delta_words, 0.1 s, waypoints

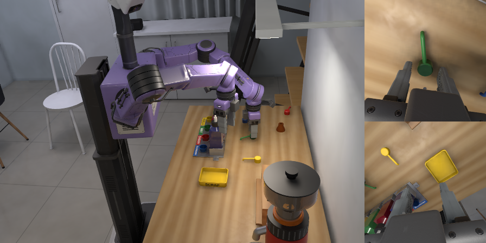R 102 674 1075, 0 100 0, -60 0 -80, 50. L 244 873 1322, 0 100 0, 1 0 100, 46. Base. Camera 905, -5 51 86, 100 10 0

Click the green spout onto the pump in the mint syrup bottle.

R left 1 tipaway 0 L down 17 cw 1 B500500500
